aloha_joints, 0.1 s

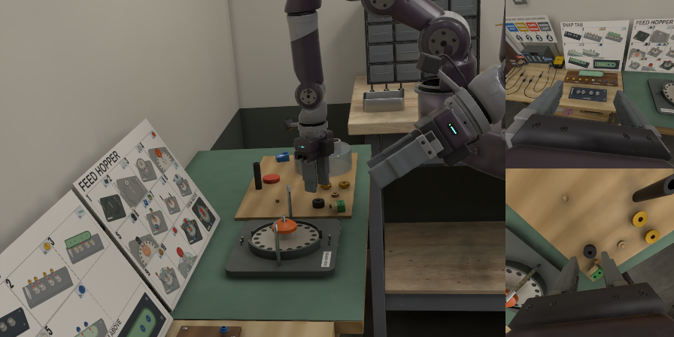R joints 26 50 6 126 -4 -2 -152, 328 -317 69, 0 0 -100, -77 -64 0, 43. L joints 52 -3 32 126 102 52 13, 400 349 338, 85 -15 -50, -29 -93 -23, 94. Torso joints 779. Base. Camera 699 1215 678, -13 -93 -33, -98 17 -10
[0.914, -0.054, 0.562, 2.206, 1.781, 0.899, 0.220, 1.00, 0.447, 0.867, 0.108, 2.204, -0.062, -0.035, -2.654, 0.45, 0.779, 0.000, 0.000, 0.000]

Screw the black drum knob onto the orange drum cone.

[0.914, -0.054, 0.562, 2.206, 1.781, 0.899, 0.220, 1.00, 0.445, 0.866, 0.111, 2.204, -0.051, -0.037, -2.662, 0.45, 0.779, 0.000, 0.000, 0.000]
